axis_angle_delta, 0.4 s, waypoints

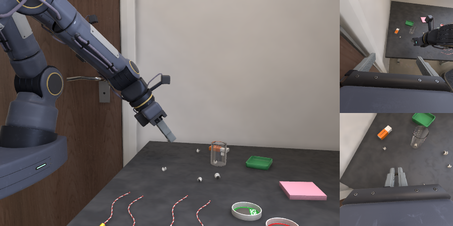R 467 262 68, 47 36 -80, 60 -80 0, 8. L 219 353 262, 77 10 -64, 14 -99 2, 110. Camera 772 -580 291, -34 93 -17, 94 34 1

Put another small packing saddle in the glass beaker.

right position: 8.5 -0.1 2.0; rotation: -0.64 0.75 0.13 8.2; gripper: 0.0
left position: 0.0 0.0 0.0
